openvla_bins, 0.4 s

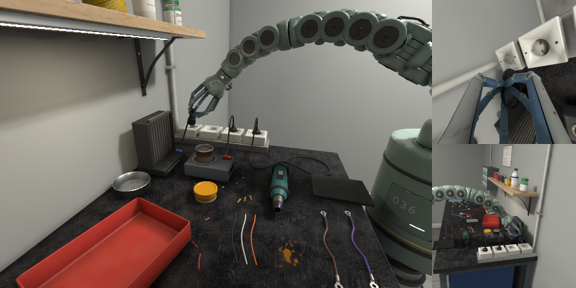R -99 -131 896, -62 57 54, -16 58 -80, 5, tips 0 -7 191, 7 -2 185, 7 9 188, -4 6 190, -5 -2 193. Camera 386, -1 -92 -40

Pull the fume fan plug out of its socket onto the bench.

145 161 94 120 138 111 0 128 128 128 128 128 128 128 128 128 128 128 128 128 128 128
